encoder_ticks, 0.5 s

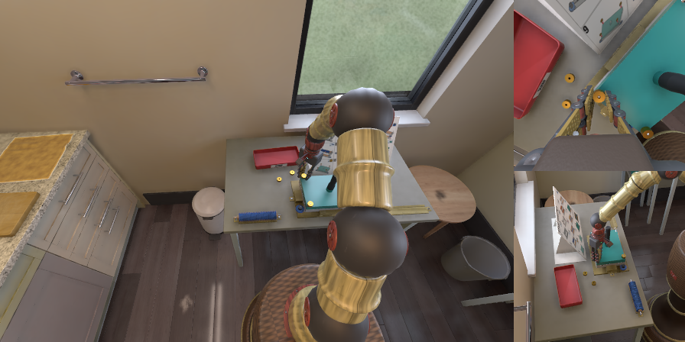R joints 22 24 35 83 0 37 37, 584 -222 98, 0 0 -100, -86 -51 0, 23. Torso joints 267. Base. Camera 50 168 951, 58 -16 -80, -27 -96 0
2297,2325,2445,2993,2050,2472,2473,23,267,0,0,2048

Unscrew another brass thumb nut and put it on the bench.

2297,2326,2445,2991,2052,2476,1768,14,267,0,0,2048
